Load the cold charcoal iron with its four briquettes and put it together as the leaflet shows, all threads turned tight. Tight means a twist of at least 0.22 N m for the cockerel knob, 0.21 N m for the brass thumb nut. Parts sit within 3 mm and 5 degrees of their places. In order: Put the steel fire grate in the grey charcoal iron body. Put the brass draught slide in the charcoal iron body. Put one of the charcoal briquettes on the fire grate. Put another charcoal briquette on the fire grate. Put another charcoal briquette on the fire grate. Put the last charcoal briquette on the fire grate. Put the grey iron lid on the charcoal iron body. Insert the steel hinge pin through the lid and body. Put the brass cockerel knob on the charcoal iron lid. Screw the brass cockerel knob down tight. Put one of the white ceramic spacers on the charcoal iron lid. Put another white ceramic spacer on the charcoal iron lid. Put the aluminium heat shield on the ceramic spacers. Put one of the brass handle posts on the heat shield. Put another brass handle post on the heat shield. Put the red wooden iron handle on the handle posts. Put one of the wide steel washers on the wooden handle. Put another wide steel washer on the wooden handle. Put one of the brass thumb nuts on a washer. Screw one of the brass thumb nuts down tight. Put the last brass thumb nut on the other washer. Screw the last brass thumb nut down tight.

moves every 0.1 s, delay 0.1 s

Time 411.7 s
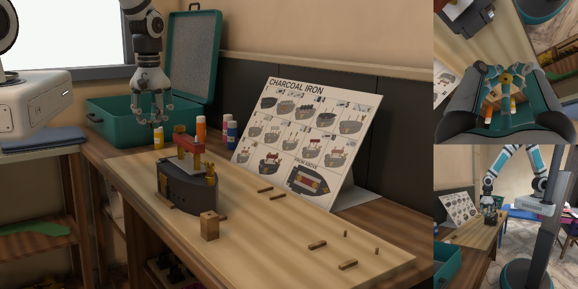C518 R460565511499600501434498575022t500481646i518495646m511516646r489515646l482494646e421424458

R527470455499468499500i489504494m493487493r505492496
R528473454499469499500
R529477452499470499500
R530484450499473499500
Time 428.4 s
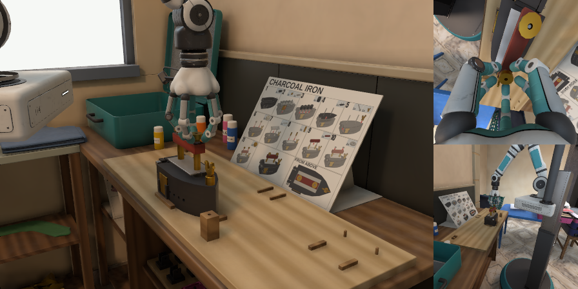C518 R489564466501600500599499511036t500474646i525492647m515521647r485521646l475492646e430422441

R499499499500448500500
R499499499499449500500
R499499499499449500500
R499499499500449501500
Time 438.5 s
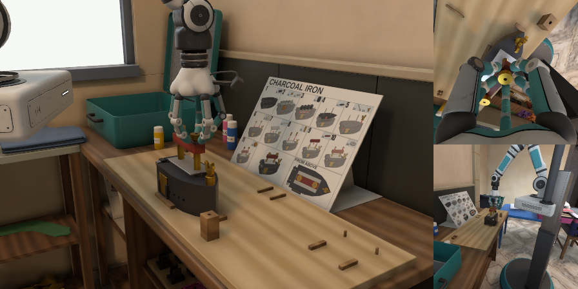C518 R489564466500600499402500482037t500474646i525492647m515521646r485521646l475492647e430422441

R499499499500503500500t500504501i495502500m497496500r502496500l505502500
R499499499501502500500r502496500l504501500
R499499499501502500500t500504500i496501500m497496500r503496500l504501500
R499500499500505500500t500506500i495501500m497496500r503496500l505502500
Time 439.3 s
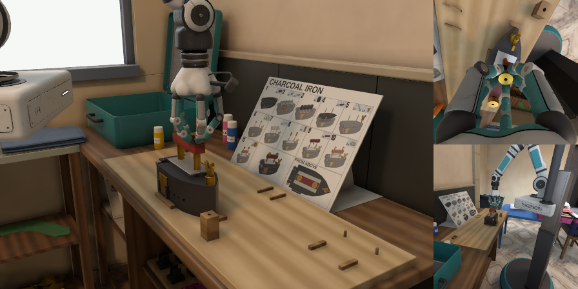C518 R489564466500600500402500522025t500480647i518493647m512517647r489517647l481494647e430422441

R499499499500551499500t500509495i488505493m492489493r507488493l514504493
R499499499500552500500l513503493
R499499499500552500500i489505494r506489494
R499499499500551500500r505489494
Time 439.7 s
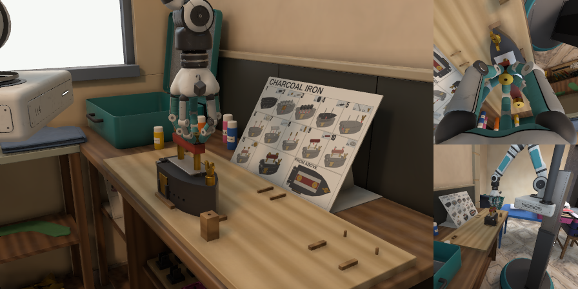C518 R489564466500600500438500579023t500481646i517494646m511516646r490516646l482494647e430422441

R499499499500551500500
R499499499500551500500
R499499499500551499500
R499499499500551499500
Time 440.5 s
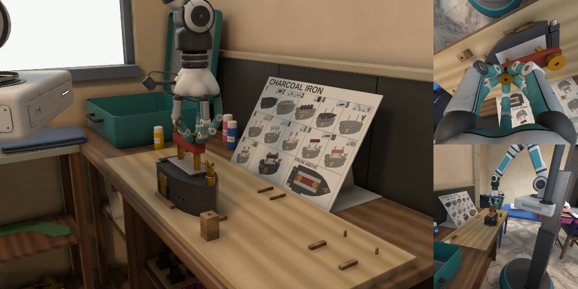C518 R489564466500600500579500562023t500481646i518494646m511516646r489516646l483494647e430422441

R499499499500551500500
R499499499500551500500
R499499499500551500500
R499499499500552499500
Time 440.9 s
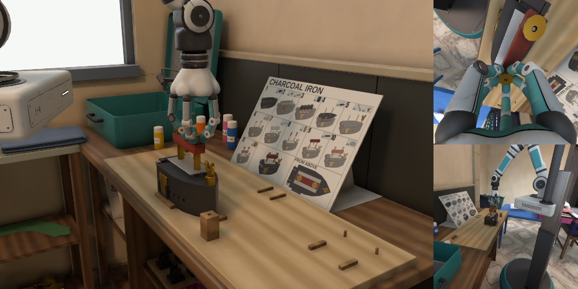C518 R489564466500600499598500479022t500481646i517494646m511516646r489516646l483494647e431422441

R499499499500552499500
R499499498500551500500
R499499498501551500500i489506494r504488494
R499499499500551499500
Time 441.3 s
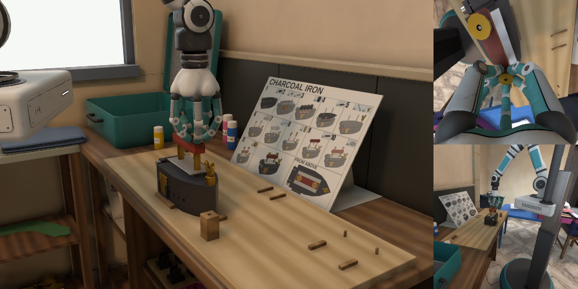C518 R489564466500600499562499421022t500481646i518494646m511516646r489516646l483494647e431422441

R499499499500551499500
R499499499500551500500
R499499499500552500500i489505494r505489494l512505494
R499499499500552499500
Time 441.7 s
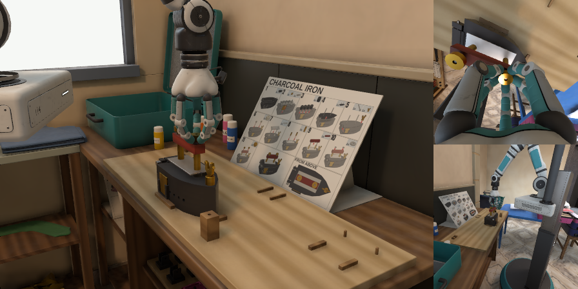C518 R489564466500600499478499402022t500481646i518495646m511516646r489515646l483494647e431422441

R499499499500548499500
R499499499500543500500
R499499498500530500500
hold
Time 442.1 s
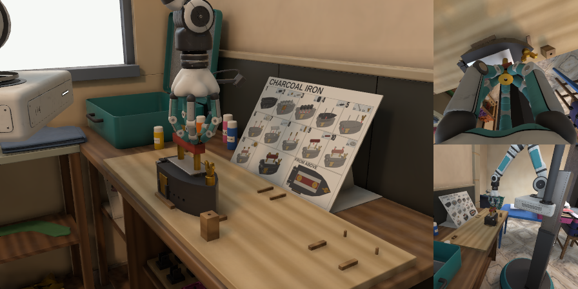C518 R489564466500600499421500438022t500481646i518494646m511516646r489515646l482494647e431422441

R499499499500502500500
hold
Rm494489494l511505493
Rt500504498i495502497m497495497r502495497l506502497
R499499499500499500500t500499500i500500501m499500500r500500501l500500501
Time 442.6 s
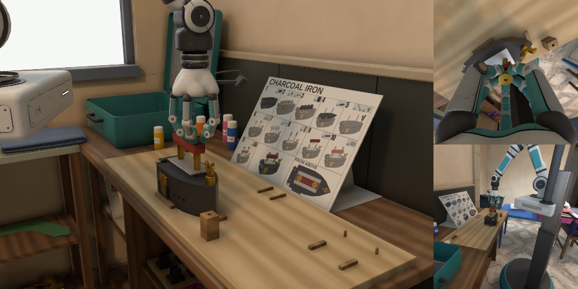C518 R489564466500600499418500443023t500480646i518494646m511516646r489515646l482494647e431422441

R499499499500497500500i501500500m500501500r500501500l499500500
R499499499500497499500m500501500
R499499499500488500500t500499499i501500499m501500499r499500499l499500499
R499499499500472500500t500498500i501499500m501501500r499501500l499500500
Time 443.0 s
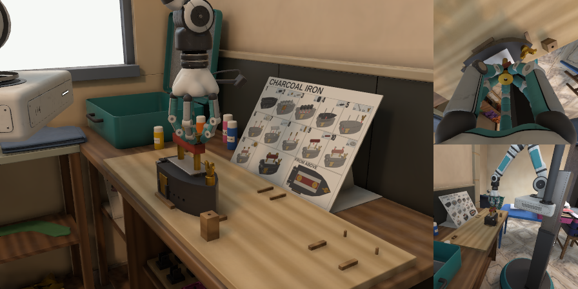C518 R489564466500600499424499435026t500479646i520494646m512518647r488517646l480493647e430422441

R500499499500460500500t500495500i505498500m503504500r497504500l495499500
R499499499500453500500t500496500m503504500l493498499
R499499498500449500500t500498500l495499499
R499499498500448500500m501501500r499502500l498500500
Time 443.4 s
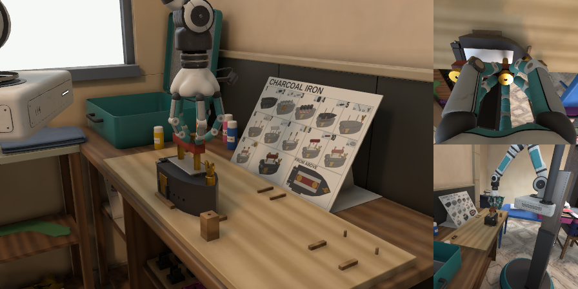C518 R489564466500600499483499401035t500474646i524492646m515521646r485520646l475492646e430422441

R499499499500449501500
R499499499500449501500
R500499499501449500500
R499499499501449500500
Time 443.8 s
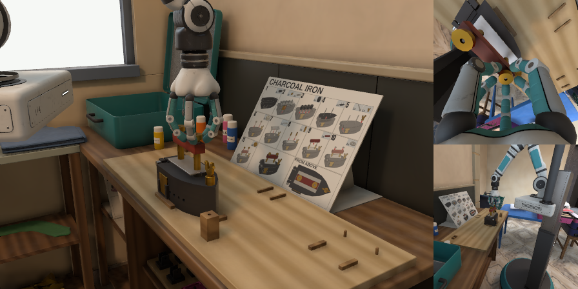C518 R489564466500600500558500418036t500474646i524492646m515521647r485521646l475492647e430422441

R499499499500449500500
R499500499500448500500
R499500499500448500500
R499499499500449500500
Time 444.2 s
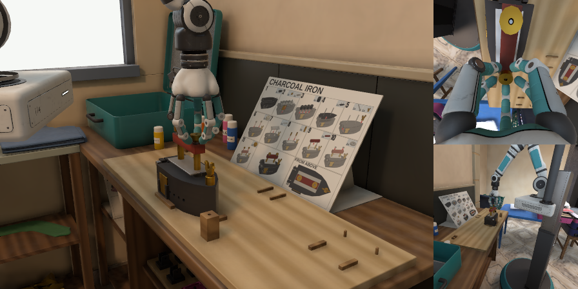C518 R489564466500600500599500484036t500474646i524492646m515521647r485521646l475492647e430422441

R499499499500449500500
R499499499500449500500
R499499499499449500500
R499499499499448500500
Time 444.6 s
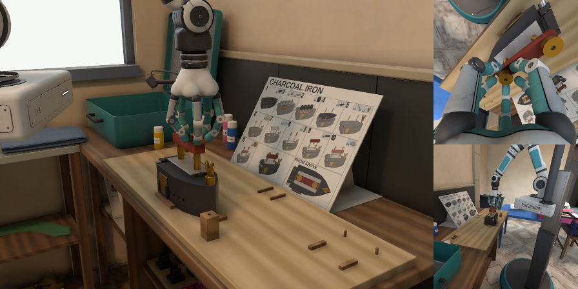C518 R489564466501600500581500558036t500474646i524492646m515521647r485521646l475492647e430422441

R499499499500448501500
R500499499500449501500
R500499499500449500500
R499499499500449500500
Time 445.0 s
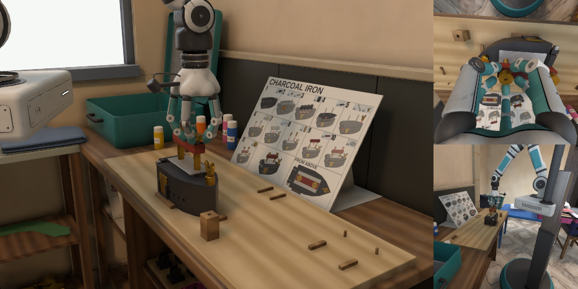C518 R489564466500600499526501597036t500474646i524492646m515521647r485521646l475492647e431422441

R499499499500449500500
R499499499500448500500
R499499499500448500500
R499499499500449500500
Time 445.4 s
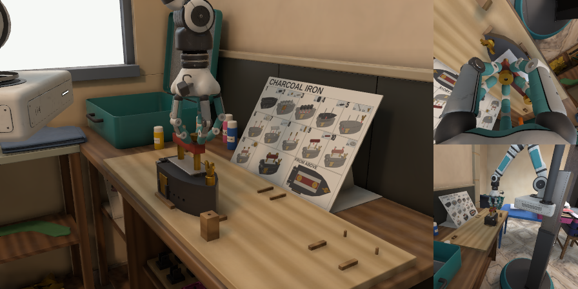C518 R489564466500600499441501581036t500474646i524492646m515521647r485521646l475492647e430422441

R499499498500449500500
R499499498500449500500
R499499499500450500500
R499499499500454500500
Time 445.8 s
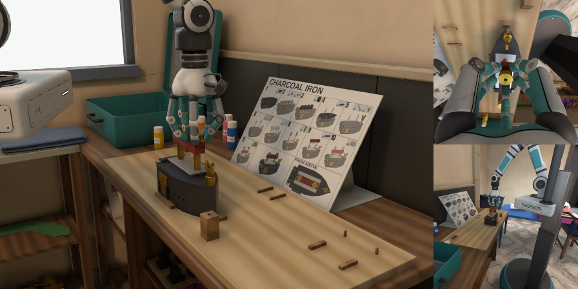C518 R489564466500600499401500516036t500474646i524492646m515521647r485521646l475492647e430422441

R499499499500464500500
R499499499500481500500
hold
hold
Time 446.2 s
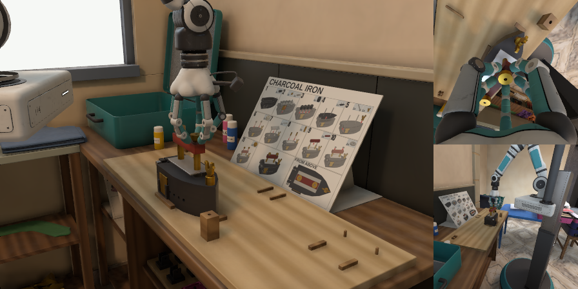C518 R489564466500600499402500482036t500474646i524492646m515521647r485521646l475492647e430422441

Rm500499500l501500500
R499500499500502500500t500503500i496501500m498497500r502497500l504501500
R499500499500503500500t500504500m497496500r503496500l505501500
R499499499501503500500t500504500i495501500m497496500l505501500
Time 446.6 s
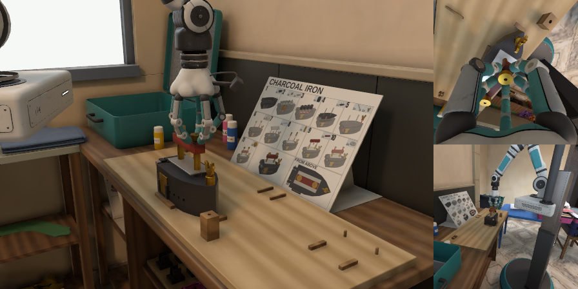C518 R489564466500600499401500485031t500477646i522493647m514519647r486519647l478493647e430422441

R499499499501503500500t500504500i495502500m497496500r503496500l505502500
R499499499500505500500t500504500i495502500m497496500r503496500l505502500
R499499499500518500500t500504500i499500500m497496500r503496500l501500500
R499499499500533500500t500503499i495502497m497496497r503496498l506502497
